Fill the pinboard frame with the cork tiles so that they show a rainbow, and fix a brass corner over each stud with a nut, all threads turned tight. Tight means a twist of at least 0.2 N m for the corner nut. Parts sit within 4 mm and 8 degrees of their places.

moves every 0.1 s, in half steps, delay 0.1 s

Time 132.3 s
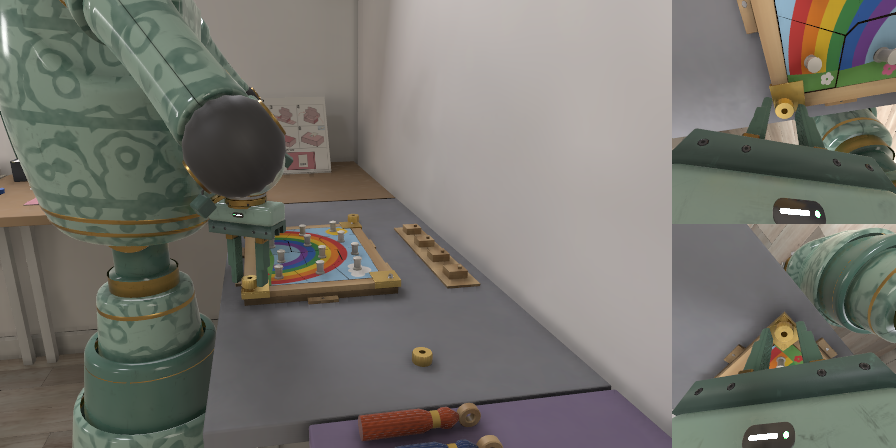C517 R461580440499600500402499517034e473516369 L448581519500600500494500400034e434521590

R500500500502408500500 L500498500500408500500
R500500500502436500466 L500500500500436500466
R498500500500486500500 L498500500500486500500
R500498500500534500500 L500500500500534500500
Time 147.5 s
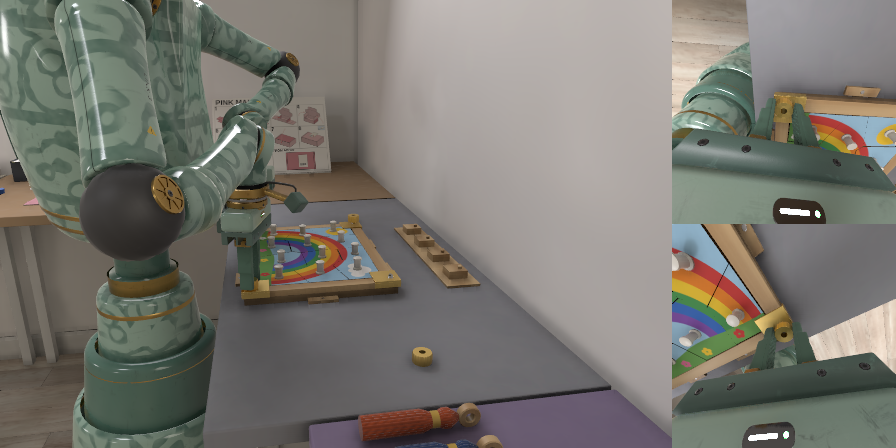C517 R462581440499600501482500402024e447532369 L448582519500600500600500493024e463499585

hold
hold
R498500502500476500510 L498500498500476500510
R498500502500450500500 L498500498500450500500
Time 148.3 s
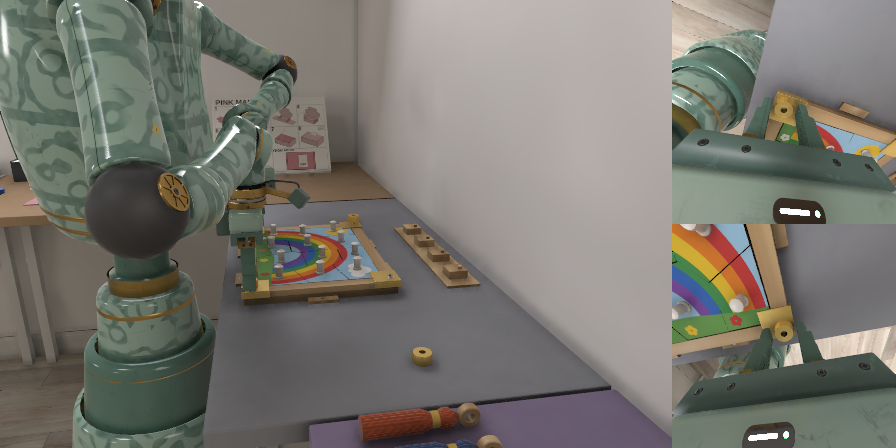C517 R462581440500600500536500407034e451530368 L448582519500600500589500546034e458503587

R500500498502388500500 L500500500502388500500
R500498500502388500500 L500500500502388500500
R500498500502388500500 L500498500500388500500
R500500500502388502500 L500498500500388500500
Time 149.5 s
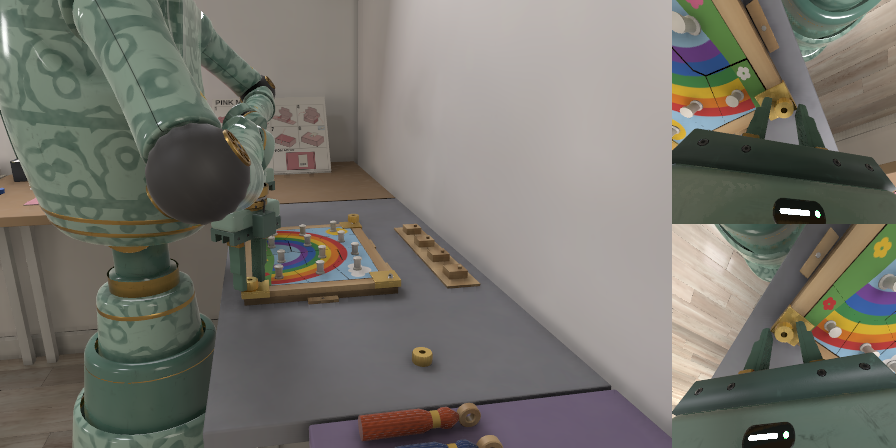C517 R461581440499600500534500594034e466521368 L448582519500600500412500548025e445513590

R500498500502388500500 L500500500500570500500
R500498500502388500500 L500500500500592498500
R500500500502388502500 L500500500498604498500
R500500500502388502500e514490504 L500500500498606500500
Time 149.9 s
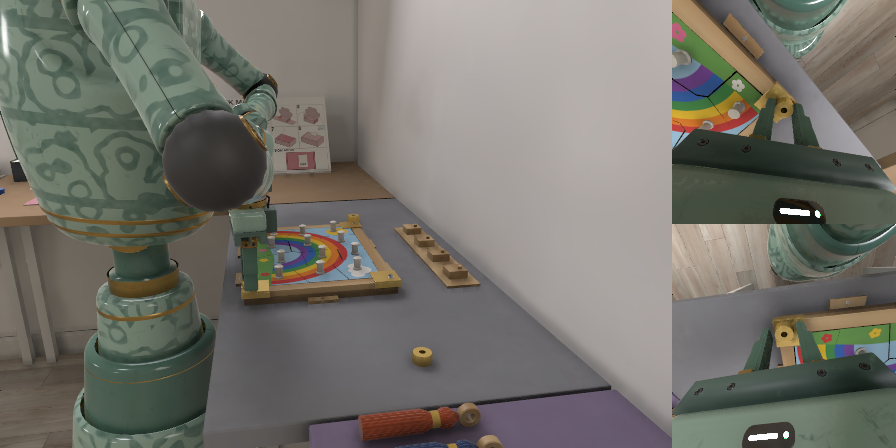C517 R461581440499600500456500590034e470518368 L448582519500600500448500585025e449510590

R500500500502386500500 L500500500500606500500
R500498500502390500500 L500500500500604500500
R498500500502410500500 L500500500498604500500
R500500500500438500466 L500500500498604500500
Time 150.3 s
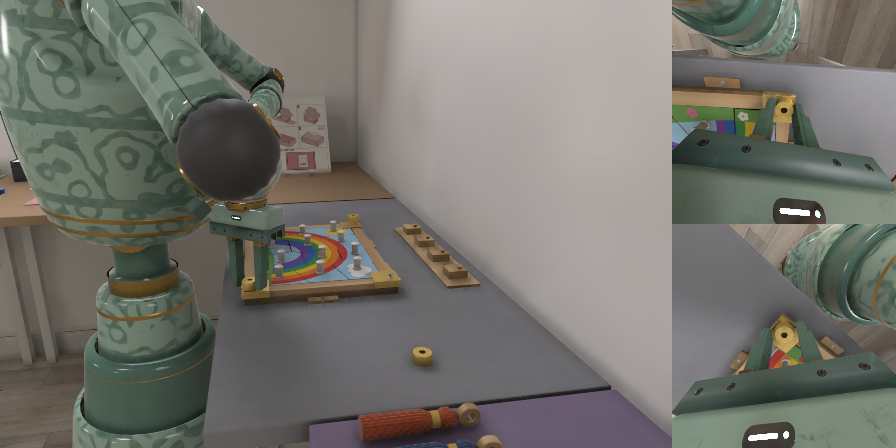C517 R462581440499600500405499532034e473516369 L448582519500600500521500598025e453507588

R500498500500486500500 L500500500498604500500
R500498500500532500500 L500500500498602500500
R500498500500572500500 L500500500498586500500
R500498500498596500500 L500500500500564498500
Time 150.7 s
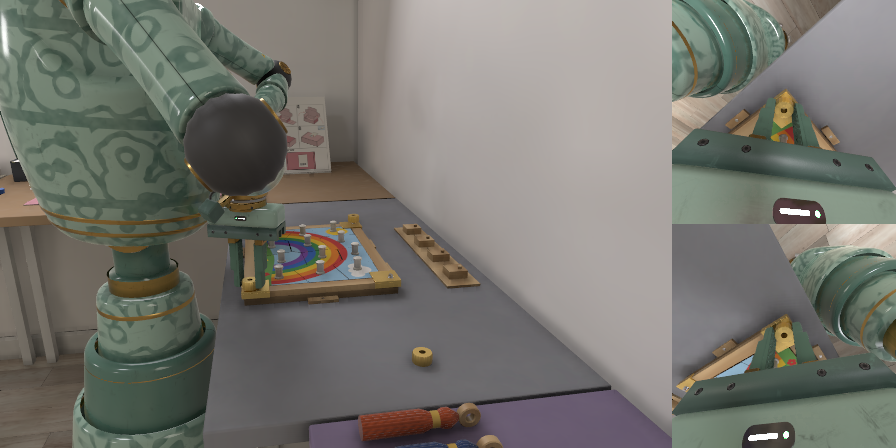C517 R461581440499600500405499531024e472517369 L448582519499600500580501560025e458503587

R500498500498608500500 L498498500500536498500
R500498500498610500500 L500498500500514500500
R500498500498610498500
R500498500498610498500
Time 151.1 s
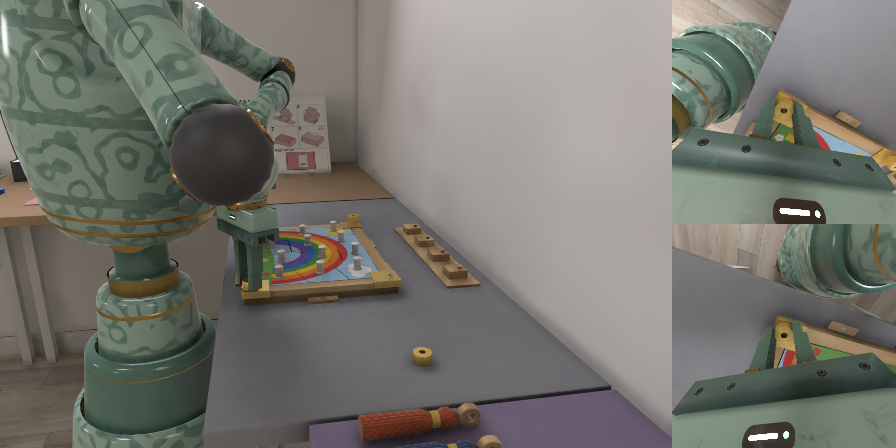C517 R461581440499600500444499583024e469518368 L448582519500600500591500541025e459502586

R500498500496608499500
R500498500496608499500e478518501
R500498500496608499500
R500500500496610497500
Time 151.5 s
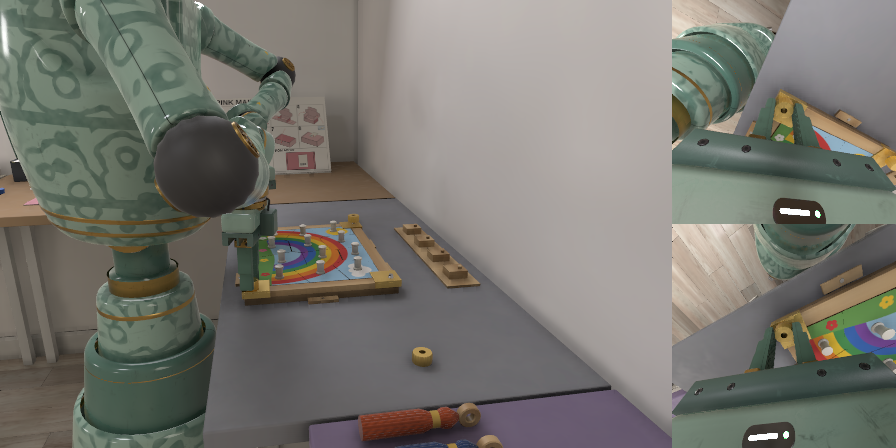C517 R461581440499600500529500596024e464522367 L448582519500600500591500541025e459502586

R500500498496610499500
R500500498498610500500
R498500498498608500500
R498500498496608499500
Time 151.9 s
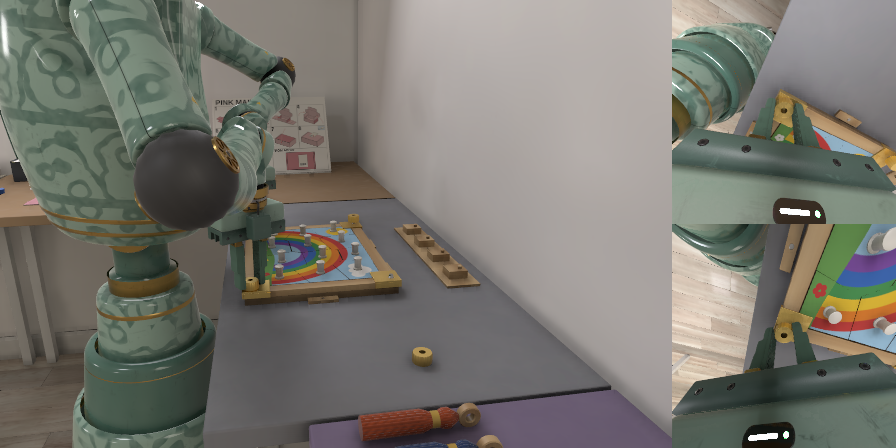C517 R462581440499600501588500547024e460525367 L448582519500600500591500541025e459502586

R498500498496608499500
R498500498498608500500
R498500498498610500500
R496500497498610500500
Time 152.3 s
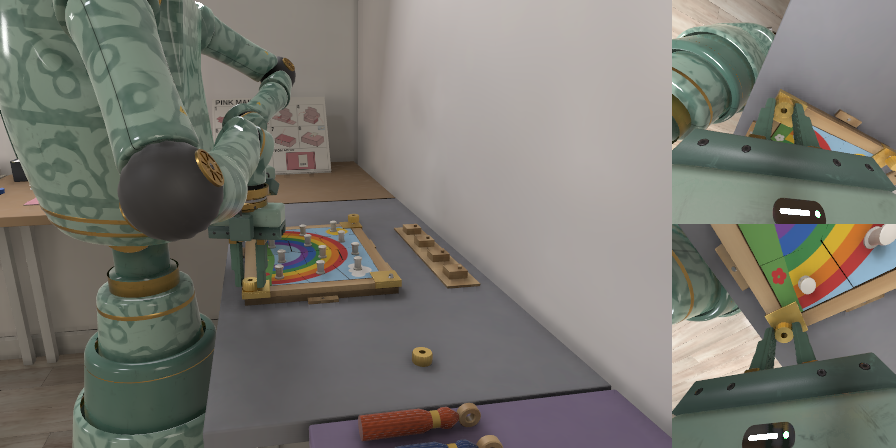C517 R462581440500600500596500472024e456527368 L448582519500600500591500541025e459502586

R496500499498608500500
R496500499498604500500
R496500499498588502500
R496500499498564502500
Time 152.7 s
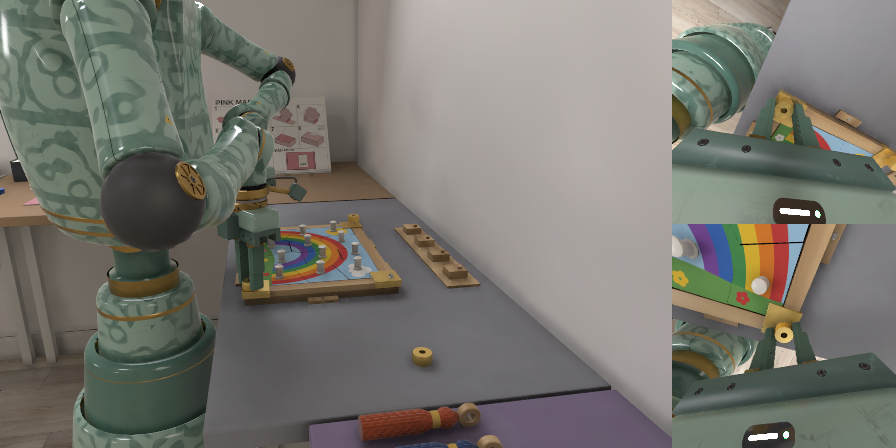C517 R462582440500600500550500414024e452530368 L448582519500600500591500541025e459502586

R496500499500536500500
hold
hold
L498498500500516500500
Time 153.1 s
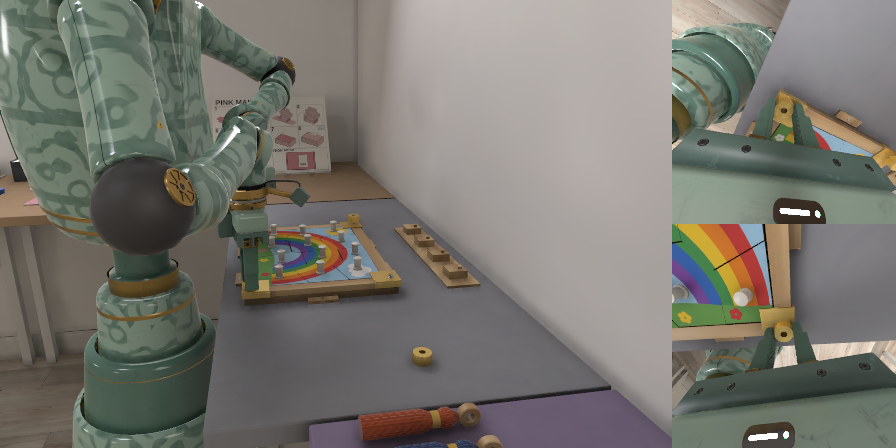C517 R462582440500600500531500405025e450530368 L448582519500600500591500541025e459502586

L498498500500534500500
L498498500500542500500
L498500500500540500500
L498500500500526500500
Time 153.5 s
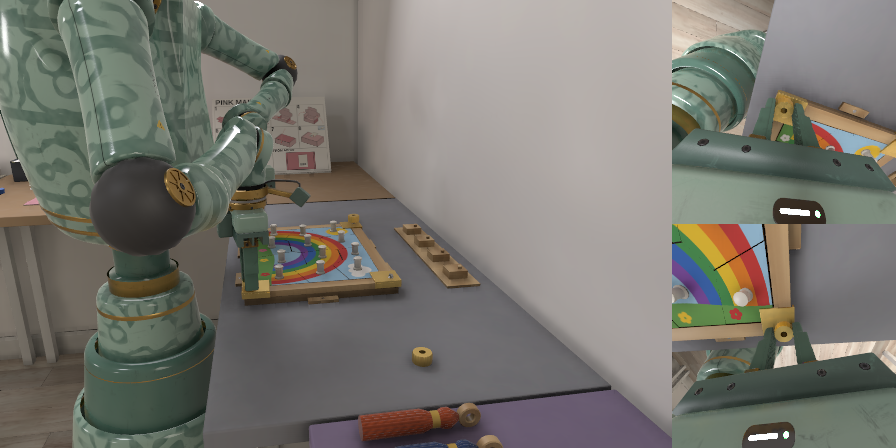C517 R462582440500600500531500405025e450530368 L448582519500600500598500520025e461500585

hold
hold
R498500502500502502515 L498498500500502500516
hold
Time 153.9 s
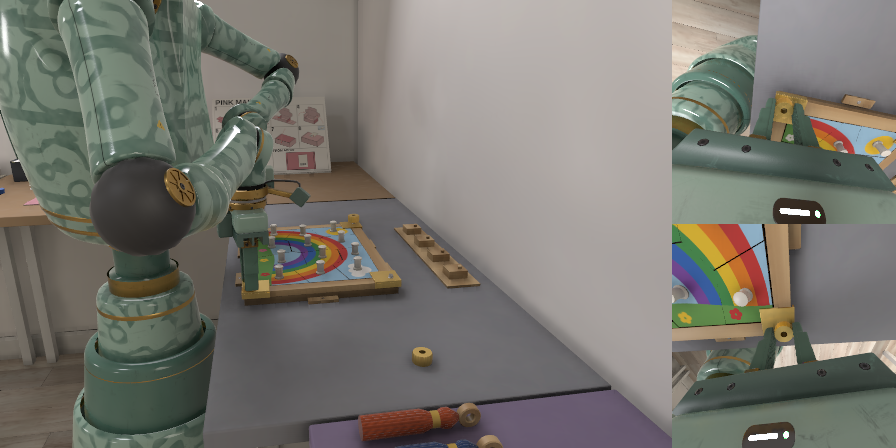C517 R462582440500600500531500405027e450530368 L448582519500600500599500513027e462500585

R500498500 L500500500
hold
hold
R500496500 L500494500
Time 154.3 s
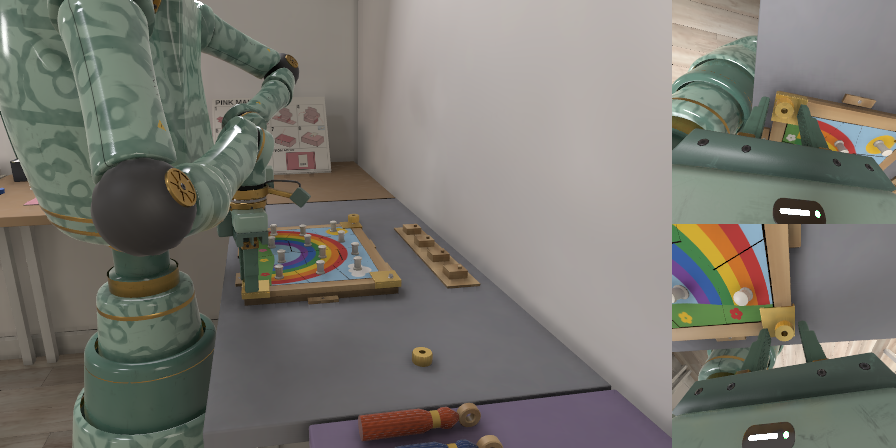C517 R461581440499600500530500405040e451530368 L448582519500600500599500512041e462500585

R502488498 L500486500
R507478495500494498500 L502474500500494500500
R514472490500484500500 L504466501500486502500
R534478475500460500500 L514468502500462500500
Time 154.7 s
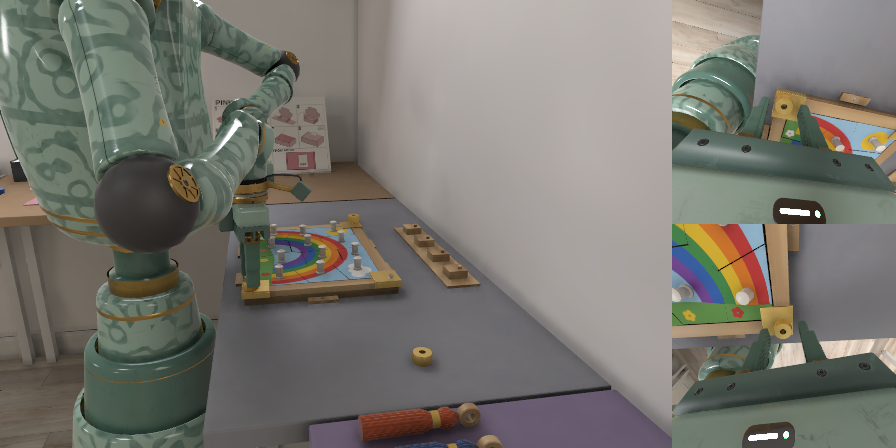C517 R463578439499600500535500406040e453528367 L449578519500600500599500517041e462497586

R559488459502436500500e520458465 L522476503500436500500
R582496442502412500500e517446454 L530488505500410500500
R594500431502398502500e517442456 L535496507500396500500
R602500427502388500500 L537500508502390500500
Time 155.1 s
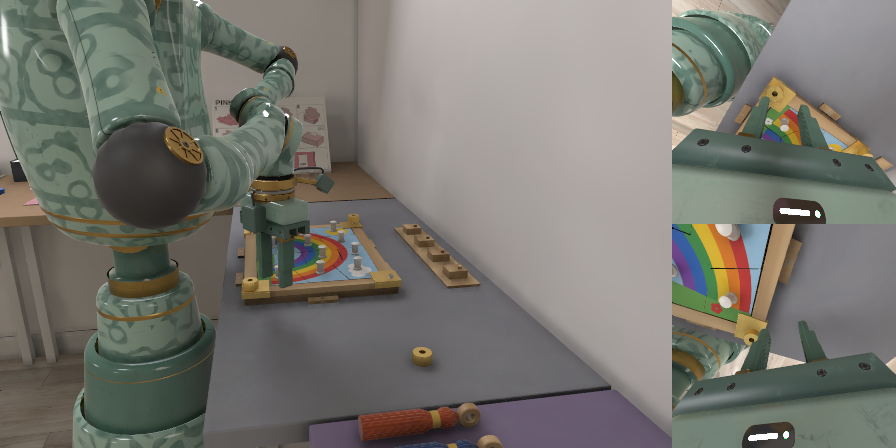C517 R478576428499600500580501440040e457518359 L455574520500600500573500569041e460496589

R602500427502386500500 L537500508502388502500
R605500425502384500500 L538500506500384500500
R607500425502380500500 L540500506500382500500
R607500423502380500500 L540500506500382500500
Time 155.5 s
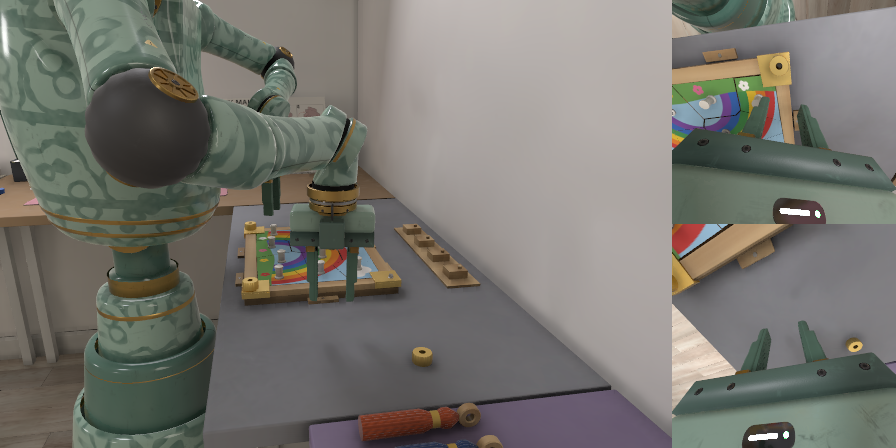C517 R500576412499600500598501519040e460509354 L463575522500600500499500600041e458496590

R605500423502382498500 L540500506502380500500
R591506433502394498500 L540500506502380500500
R575514445502412498500 L540498506500380500500
R550522465500440500500 L539498508500382500500
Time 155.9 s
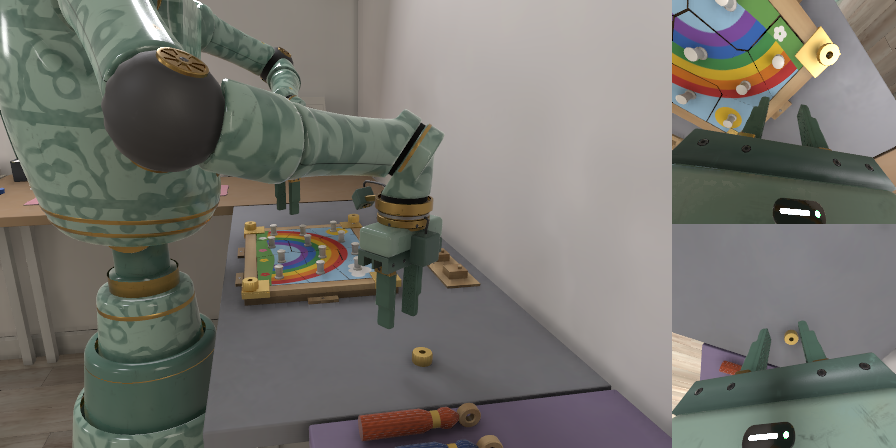C517 R520578398499600501559500580040e463508355 L471575523500600500423500564041e458497590

R527524482500468500500 L539500508500382500500
R509520493498486498500 L540500506502380502500
R500512498 L540498506502380500500
L540498506502380500500
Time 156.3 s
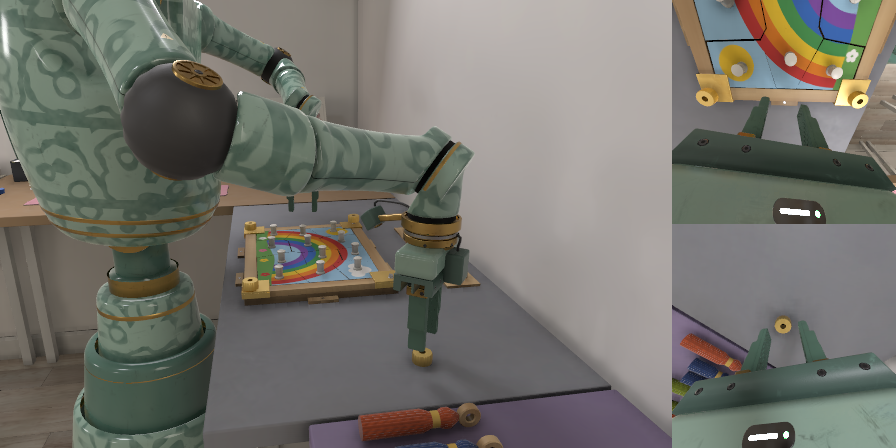C517 R523581396499600500547500588040e465510357 L478575524499600500400499494041e458497590

R498500502500500500500 L540500506500382500500
L540500506500380500500
L540498506500380500500
L540498506500380500500
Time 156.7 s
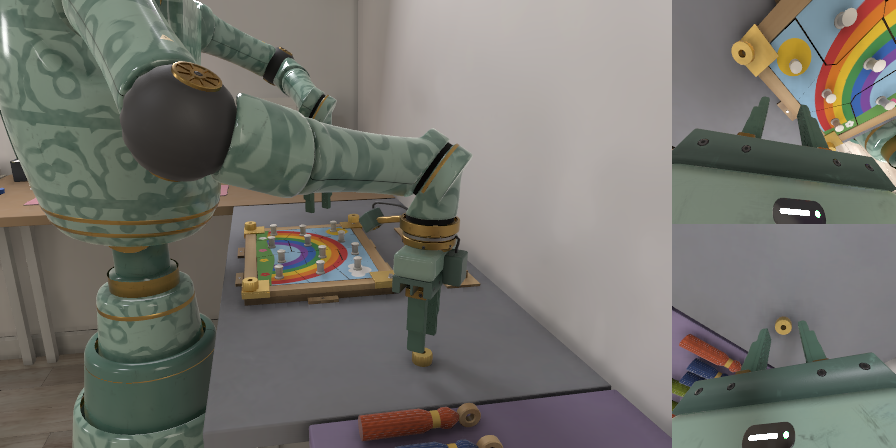C517 R523582396499600500546500589040e464510357 L488575526500600500448500414041e460496589

L540500506500382500500
L540500506500380502500
L539500508500380502500
L539498508502382500500
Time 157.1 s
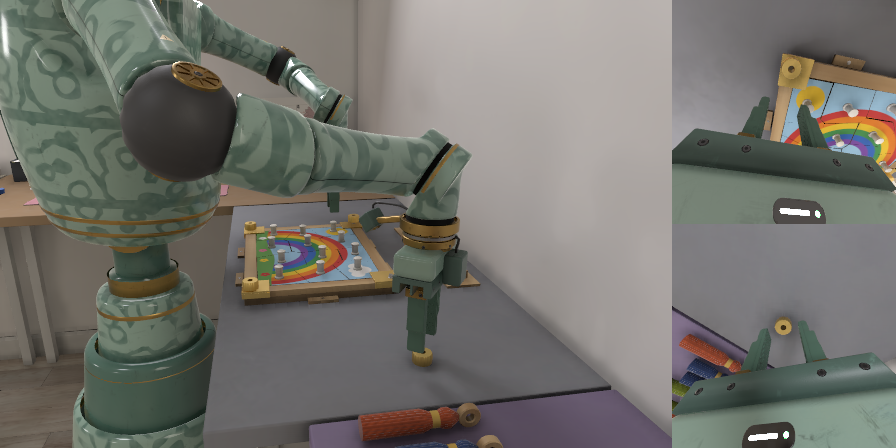C517 R523582396499600500546500589040e464510357 L496575527499600499531500405041e462496587

L538498506502384500500
L536498505500392500500
L530500505500408500500
L520500503500434500500
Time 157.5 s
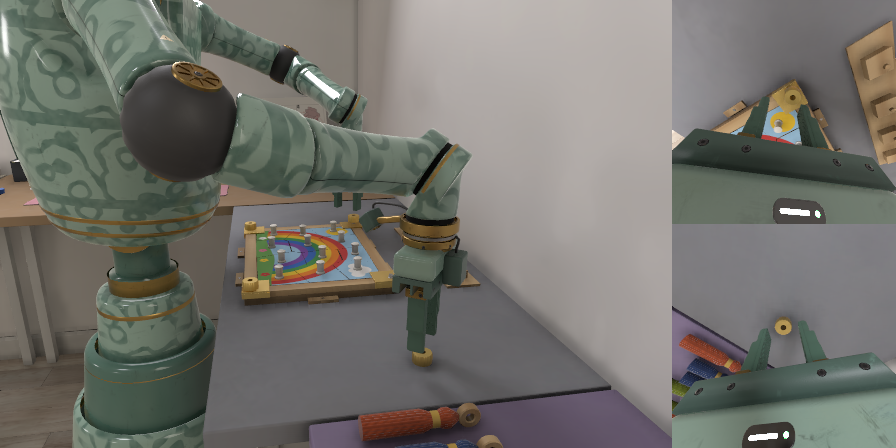C517 R523582396499600500546500589040e464510357 L504575529500600500588500453041e464496584

L512498502500462500500
L506498501500484500500
hold
hold
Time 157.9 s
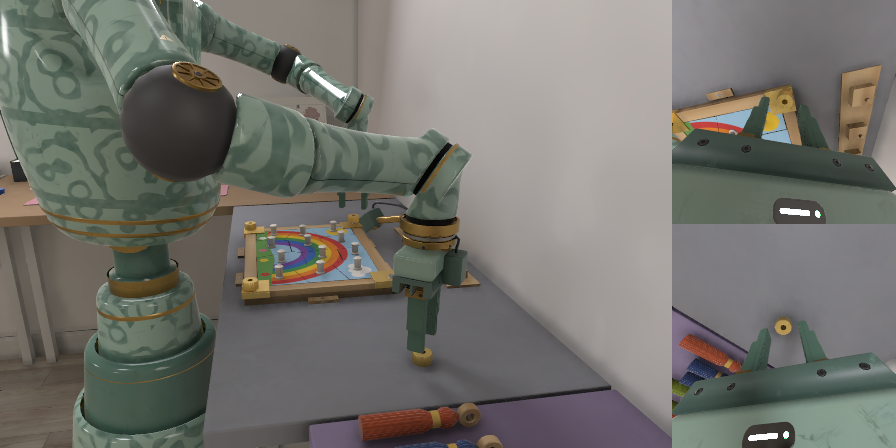C517 R523582396499600500546500589040e464510357 L505575529500600500595500469041e465495584

hold
R500500500
R500504500
R498508498
R498512498
R498516498
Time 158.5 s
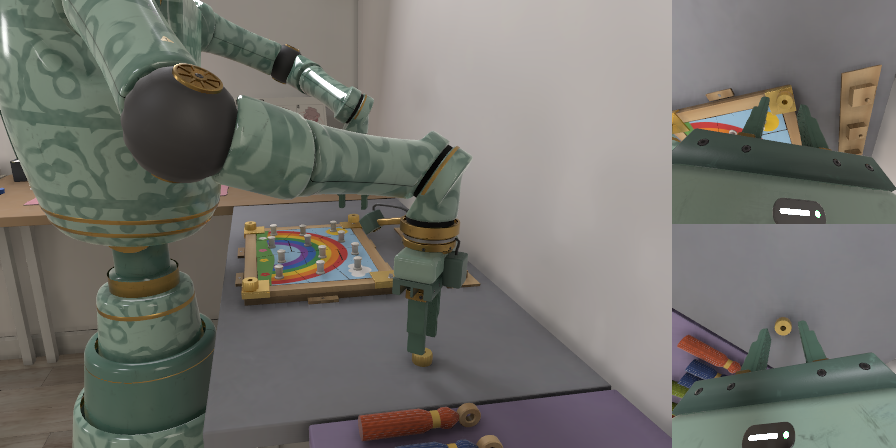C517 R523583395499600500547500588040e464511358 L505575529500600500595500469041e465495584

R498518500
R498518500
R500516500
R500510500500500498500
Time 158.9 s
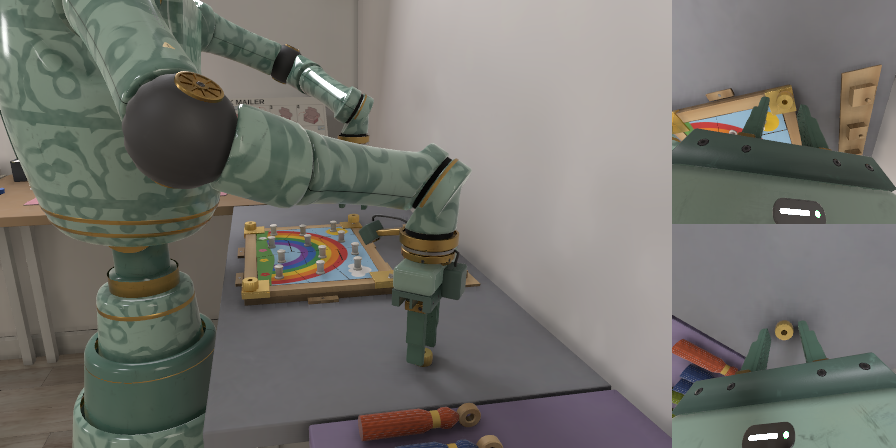C517 R523587395499600500547501588040e464512359 L505575529500600500595500469041e465495584

R500506500500500498460
hold
hold
hold
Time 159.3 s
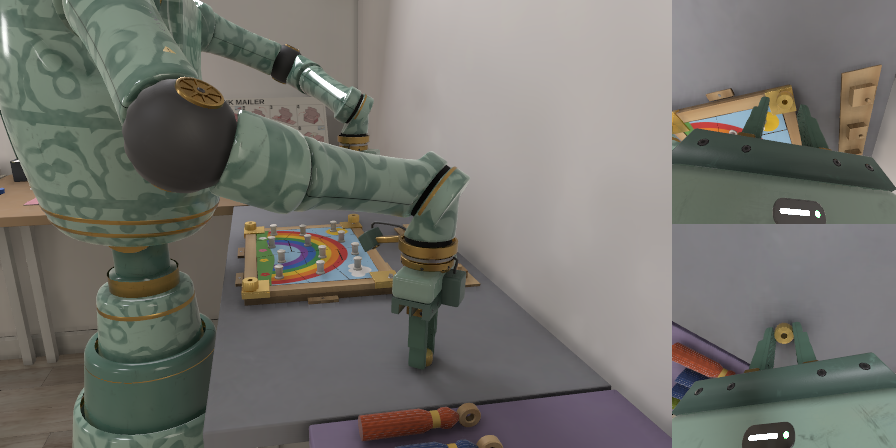C517 R523588395500600500547500589024e464513359 L505575529500600500595500469041e465495584

R498498500
R498494500
R500486502
R501470506500494500500
R500456516500484500500
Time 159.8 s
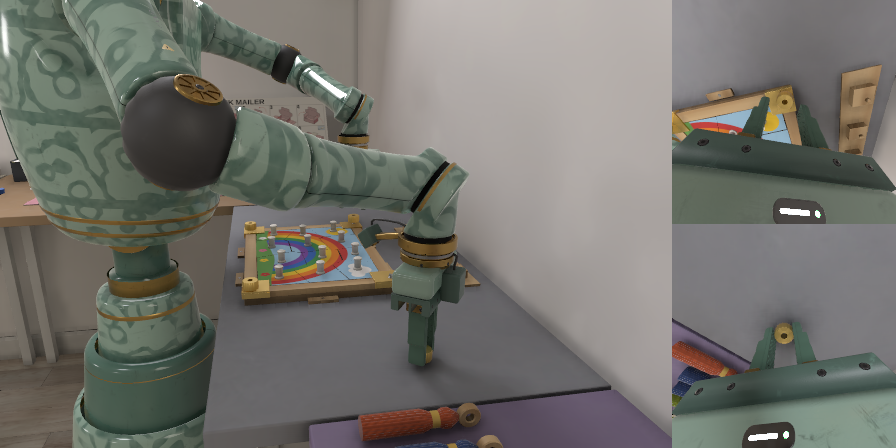C517 R523585396500600500545500589024e464511358 L505575529500600500595500469041e465495584

R496448540500460500500
R494448568500436502500
R491462596500410502500
R491478614502392502500
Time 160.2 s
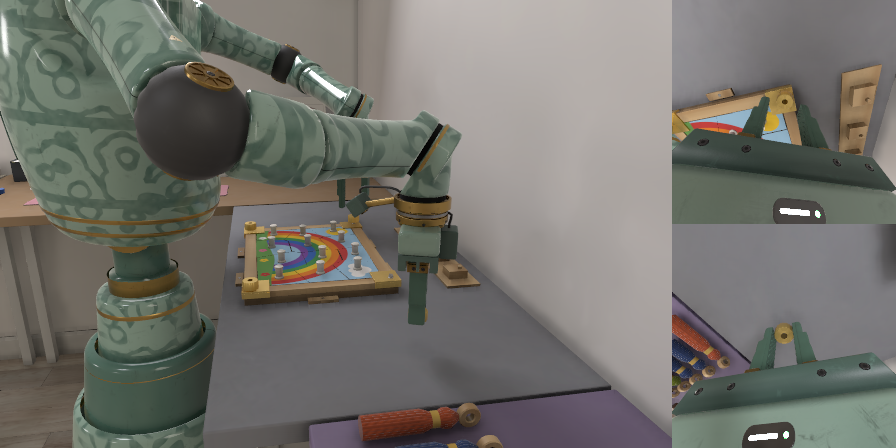C517 R522575409500600499504501600024e469511361 L505575529500600500595500469041e465495584

R487492621502384502500e538538567
R489498624502382500500
R489500622502384500500
R491500614502392500500
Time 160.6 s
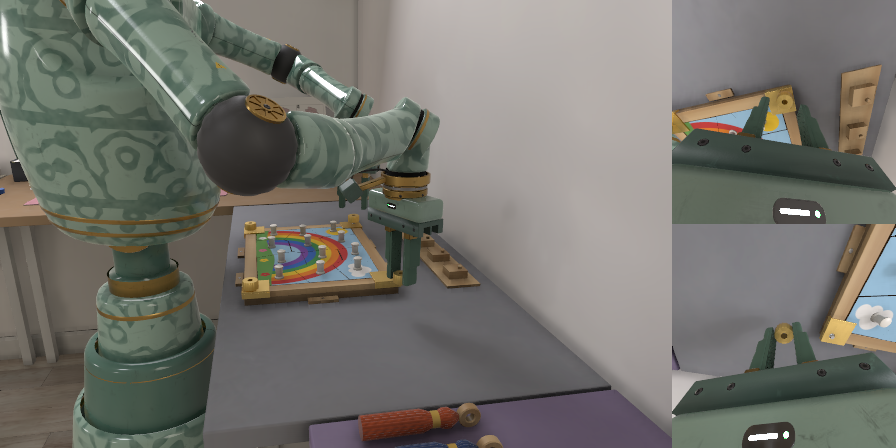C517 R520575434500600499428500569024e477518376 L505575529500600500595500469041e465495584

R492504592502412500500
R492510566502436500500
R495514536502464500500 L498498500
R496516516502484500500
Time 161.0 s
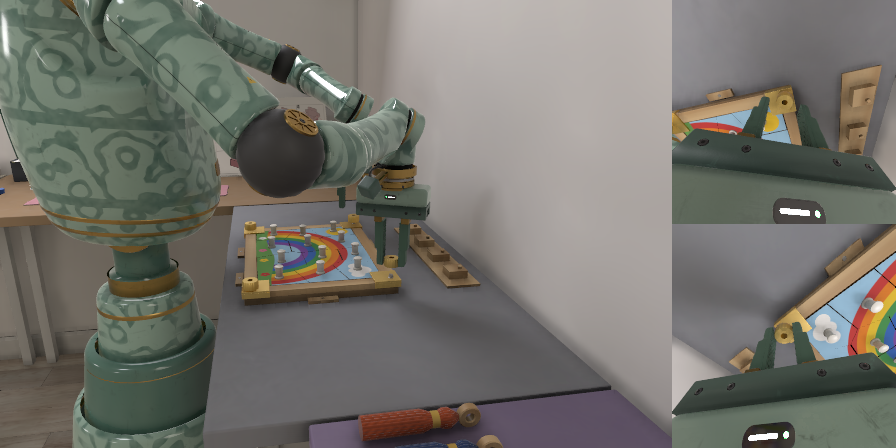C517 R519576449500600500404500527024e481521387 L505575529500600500595500469041e465495584

R499510504
R500504500
hold
hold
hold
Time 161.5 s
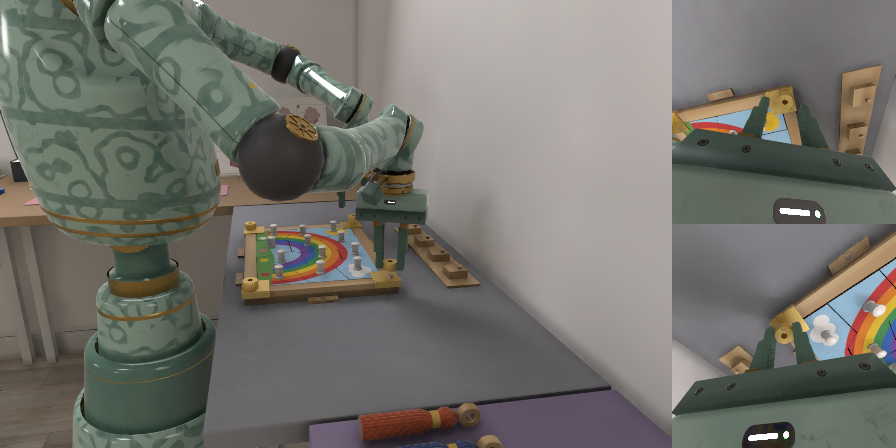C517 R519578449500600500403500525024e481522387 L505575529500600500595500469041e465495584

R500500498 L500502500
L500506498
R501504496 L500514498
R501508496 L500520498
R500512498 L500524498
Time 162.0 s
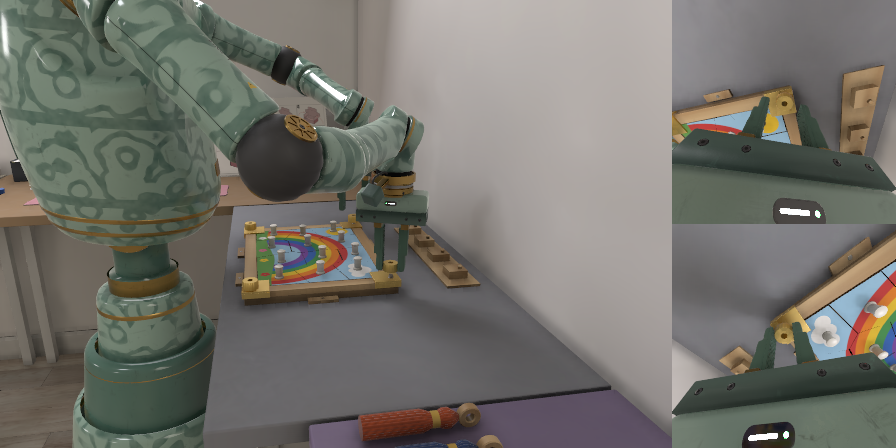C517 R519579449500600500403500525024e480522387 L506577529500600500595500469041e465497583

R500510500 L500524500
R500508500 L500518500
R500504500500504500500 L500510500500500498460
R500504500500522500500
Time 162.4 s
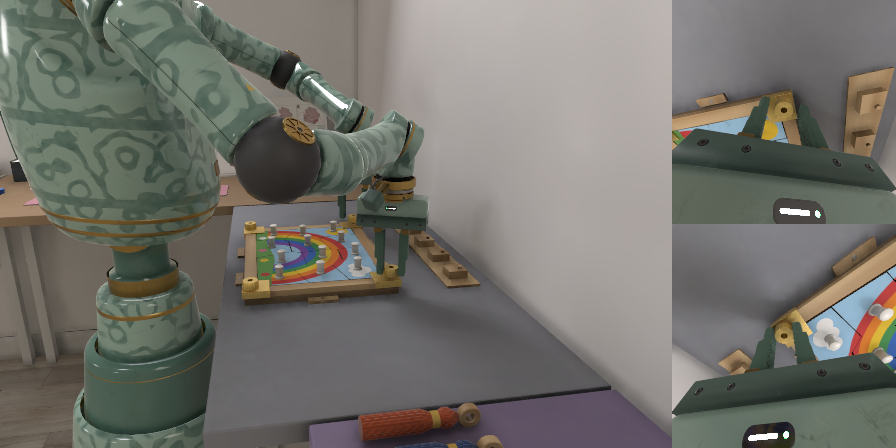C517 R519580449500600500404500526024e480523388 L506581529500600500595500469036e465499582

R500504500500548498500 L500500500500502500500
R500504500498580498500e493510505 L500500500500522500500
R500504500498602498500 L500500500500548500500
R500504500498614498500 L500500500500578500500
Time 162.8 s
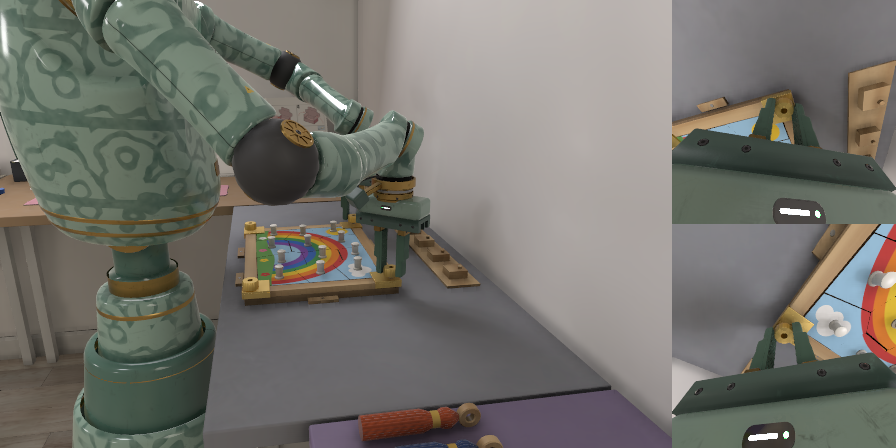C517 R519580449500600500428500570024e479524388 L506581529500600500589500454025e465499582

R500504500498616498500 L500500500500602498500
R500504500498616498500 L500500500500614498500
R500504500498618498500e493510507 L500500500498616498500
R500504500498618500500 L500500500498616500500
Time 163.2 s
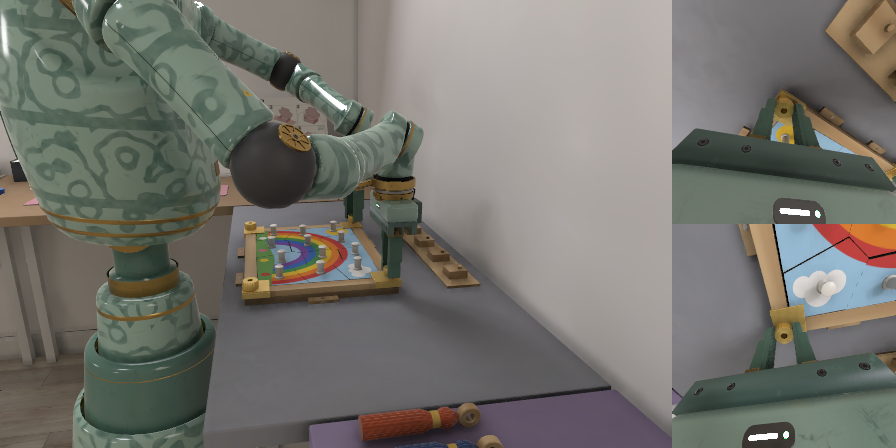C517 R519580449500600501503499600024e478525388 L506581529500600500531500405025e464500582

R500504500498616500500 L500500500498614500500
R500504498498616500500 L500500500498616498500
R500504498498618500500e493510507 L500500500498616498500
R500504498496618499500 L500500500498616498500
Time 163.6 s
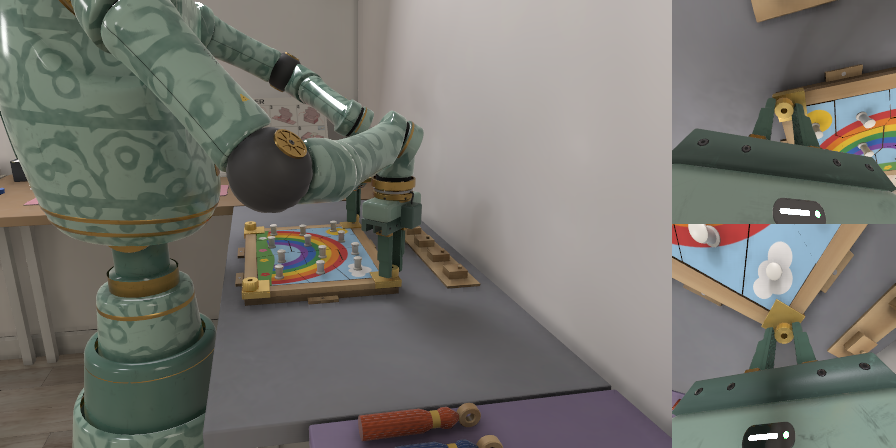C517 R519581449500600501568499573024e478526389 L506581529500600500460500408025e464500582

R500504498496618499500 L500500500500616500500
R500504498498618500500 L500500500500616500500
R500504498498618500500 L500500500500616498500
R498504498498616500500e491512509 L500500500498616498500e502496500
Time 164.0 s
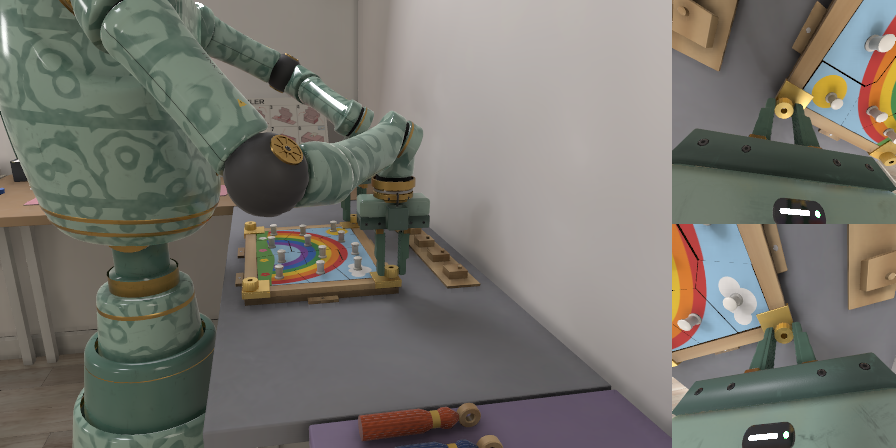C517 R519581449500600501599500488024e476527390 L506582529500600500403500477025e464501582

R498504498498616500500 L500500500498616498500
R498504498498616500500 L500500500500614498500
R498504498498618500500 L500500500500614498500
R498504498498618500500 L500500500498616498500
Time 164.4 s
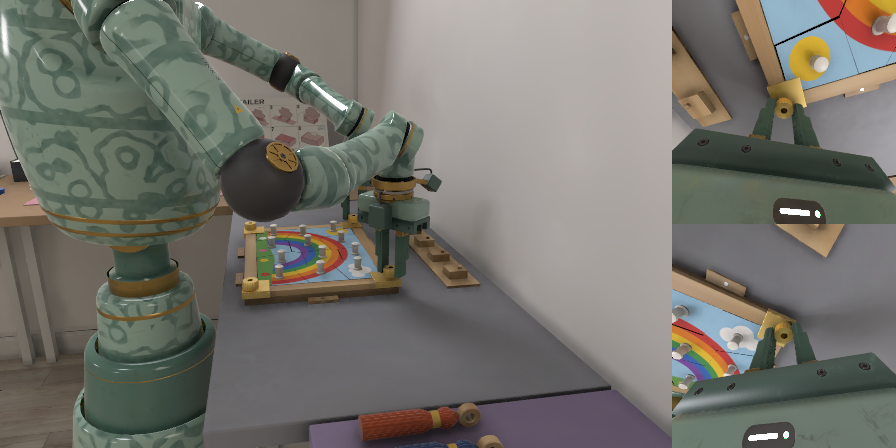C517 R519581449500600501558500419024e475529391 L506582529499600500417499556025e464500582

R498504500498618500500e490514511 L500500500498616498500
R498504500498616500500 L500500500498616498500
R498504500498616500500 L500500500498616498500
R498504500498616500500 L500500500498616498500
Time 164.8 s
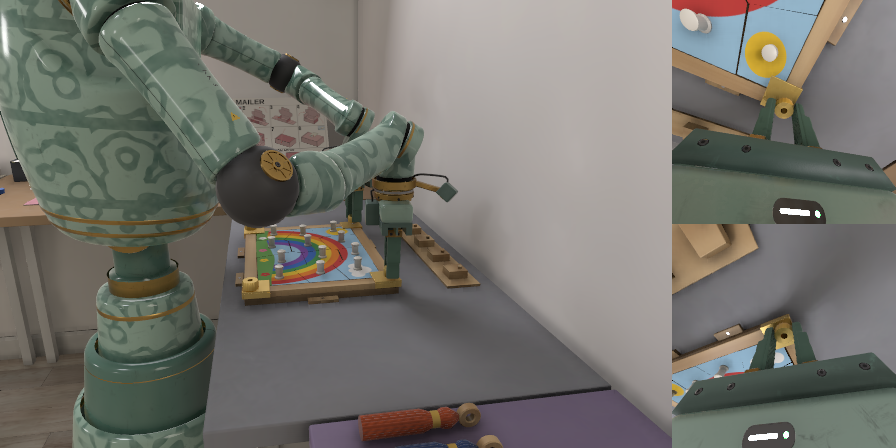C517 R519581449500600501479501402024e473531392 L506582529499600500486499599025e464501582

R498504500498614500500 L500500500498616498500
R498504500498596500500e488512512 L500500500498616498500e500496502
R498504502498570500500 L500500500498612498500
R498504502498538500500 L500500500498594500500
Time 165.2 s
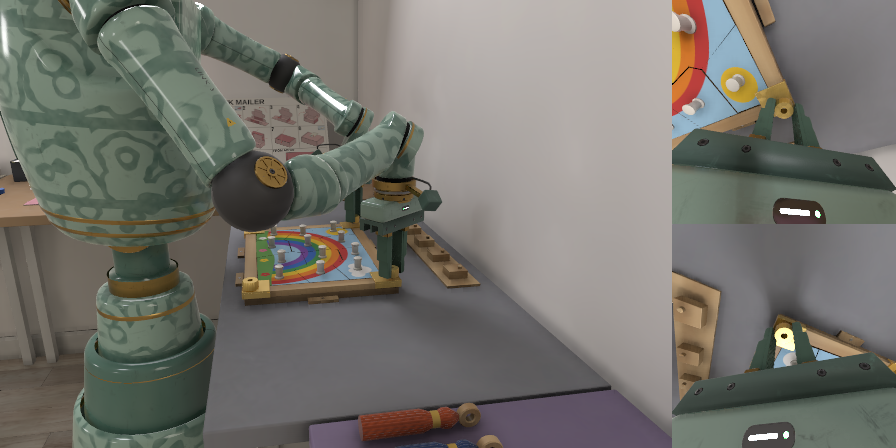C517 R519581449500600500423500436024e471533394 L506582529500600501563499578025e464501582

L500500500498568500500
L500500500498536500500
hold
L500500500500502500500
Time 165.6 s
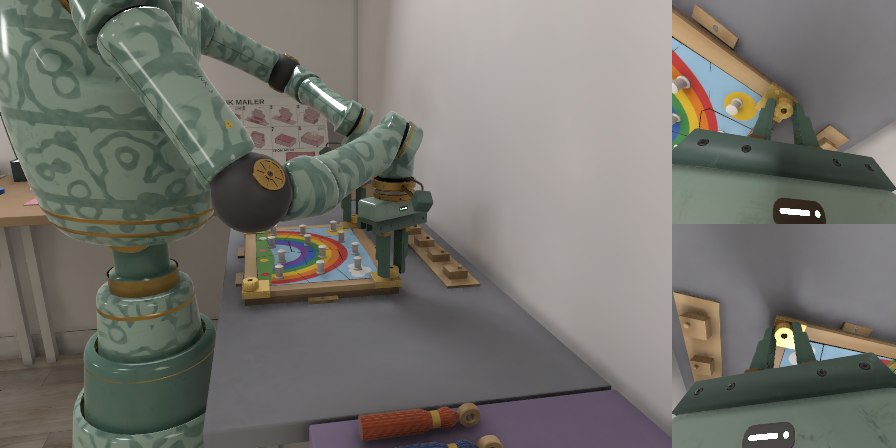C517 R519581449501600500419500441024e471533394 L506582529500600500584500554025e464501582

hold
R500500500500500500500
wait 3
R500502502500478500510 L500500500500478500510
R498504502500450502500 L500500500500450500509
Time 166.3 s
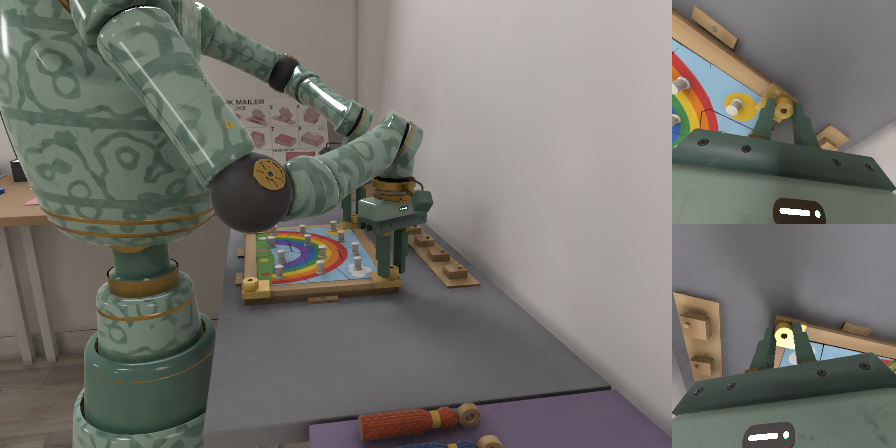C517 R519581449501600500419500441024e471533394 L506582529500600500584500554025e464501582

R498504502500420502500 L500500500500420502500
R498500500502398500500 L498498500500398502500
R500498498502388500500 L498498500500386500500
R500498500500384500500 L498498500500384500500
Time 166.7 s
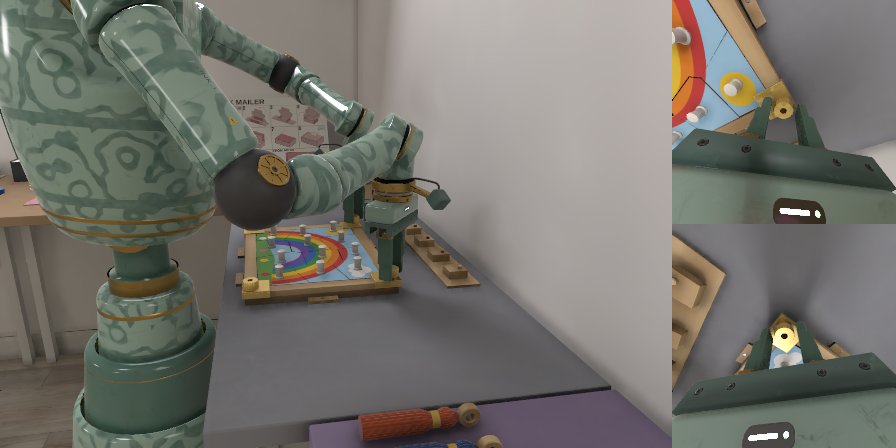C517 R519581449500600500459500409034e473532393 L506582529500600500546500589034e464501582

R500498500500384502500e507494497 L500500500500384502500
R500498500500384502500 L500500500500384502500
R500498500502384502500 L500500500502384502500
R498498500502384500500 L500498500502384502500
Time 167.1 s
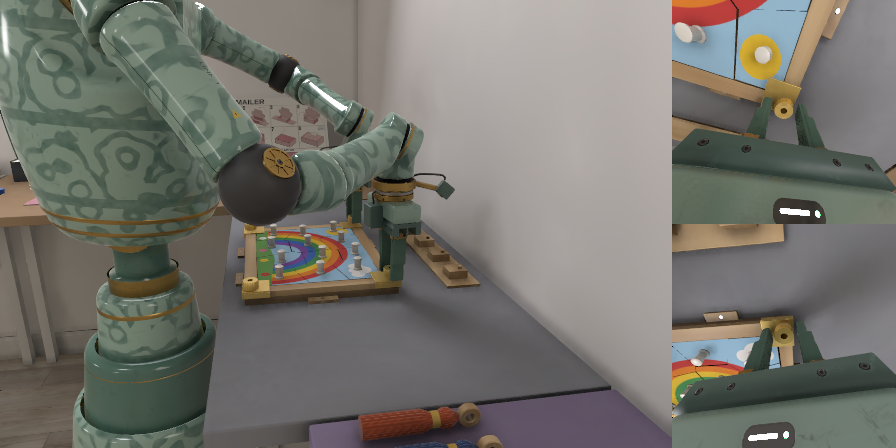C517 R519581449500600500540500408034e474530392 L506582529500600499466501594034e464501582

R498498500502384500500 L500498500502384500500
R500498500500384500500 L498498500500384500500
R500498500500384500500 L498498500500384502500
R498498500500386502500e502496498 L500498500500384502500
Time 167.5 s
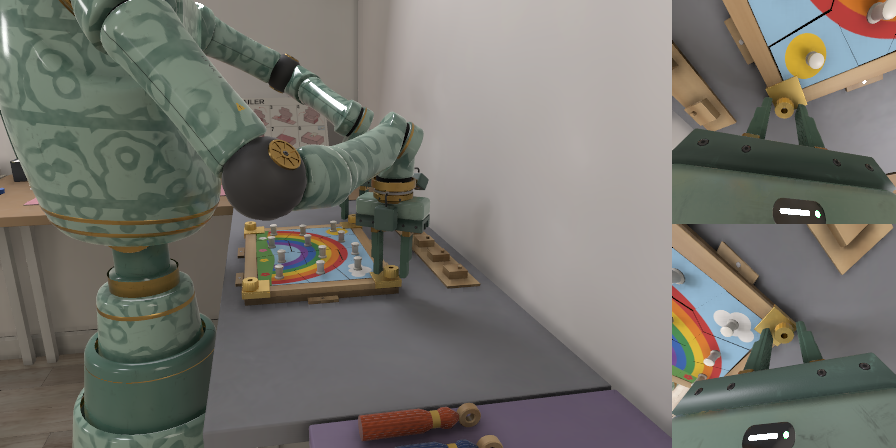C517 R519581449500600500595500468034e476528390 L506582529500600500407500538034e464501582

R498496500502386502500 L500498500502384502500
R500498500502384500500 L498498500502386502500
R500498500502384500500 L498500500500384500500
R500498500500384500500 L498500500500384500500
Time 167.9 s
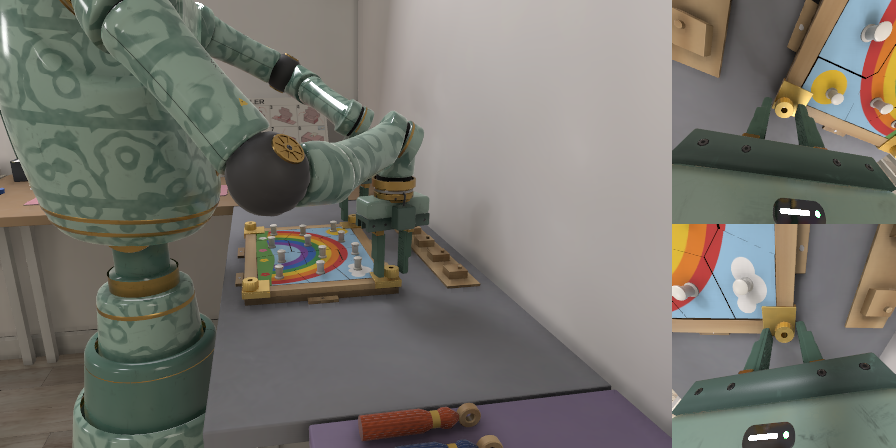C517 R519581449500600500582500557034e477526389 L506581529500600500414500448034e464501582

R498498500500384500500 L500500500500384502500
R500500500502384500500e502498498 L500498500500384502500
R500500500502384502500 L500498500500384502500
R498500500500384502500 L498500500502384502500e504492501
